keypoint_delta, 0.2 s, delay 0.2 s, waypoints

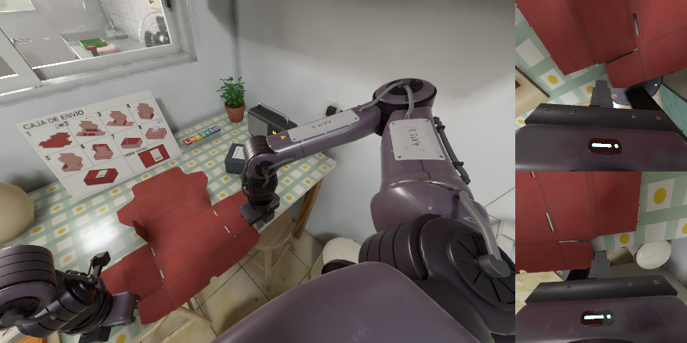R 8 554 304, 0 100 0, 79 0 61, 0. L -302 553 58, 0 100 0, 98 0 18, 0. Base. Camera 591, 0 72 70, 100 0 0

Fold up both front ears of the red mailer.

R501522501501501500500501501 L498522500504501499495501497 B500500500
